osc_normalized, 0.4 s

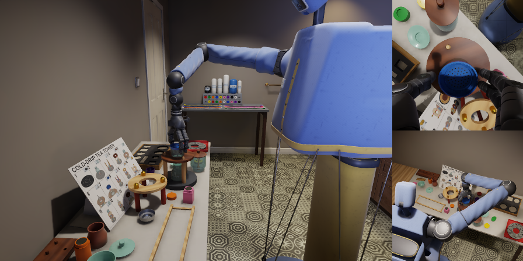R 654 -210 213, 0 0 -100, -58 82 0, 96, tips 0 -60 177, 15 59 178, -15 59 178. Base. Camera 517 1047 661, 2 -96 -27, -100 -2 -1

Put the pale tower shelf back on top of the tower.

[0.013, 0.035, 0.533, -0.008, -0.008, -0.043, -0.27, 0.000, 0.000, 0.000, 0.000, 0.000, 0.000, 0.000, 0.000, 0.000, 0.000, 0.000, 0.000]
